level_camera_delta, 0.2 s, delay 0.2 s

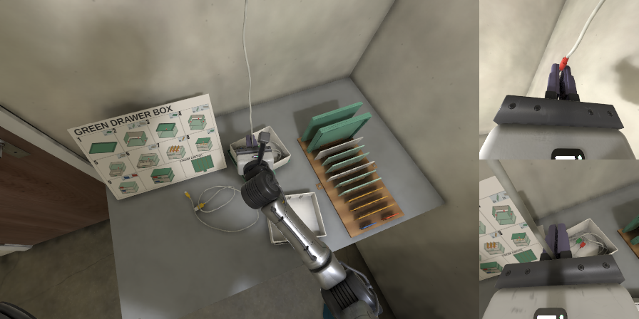R 32 570 313, -11 31 94, 99 0 11, 2. L 48 -129 342, 59 61 53, -78 27 56, 5. Base. Head 17 66. Camera 803, 0 91 41, 100 0 0

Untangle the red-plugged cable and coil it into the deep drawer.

R507533514500500500498 L506535509490495504495 B500500500
